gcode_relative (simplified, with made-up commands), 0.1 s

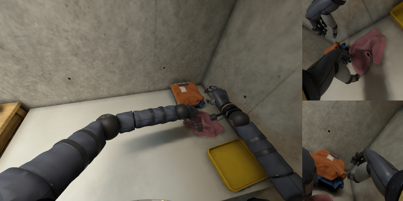R 608 -334 162, 69 11 -72, 71 12 70, 34, tips 15 23 124, 21 71 126, 4 71 125, -12 72 122, -28 74 110. L 512 -232 58, 13 -4 -99, -60 79 -11, 50, tips 15 -14 124, 21 -79 125, 3 -80 126, -13 -80 122, -27 -81 110. Base. Head 0 49. Camera 128 0 668, 66 0 -75, 0 -100 0

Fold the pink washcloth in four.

T1 G91 G1 X0.0 Y0.0 Z0.0 A0.0 B0.0 C0.0 S34.0
T2 G91 G1 X2.0 Y-4.5 Z-3.0 A0.3 B-0.3 C0.9 S50.7
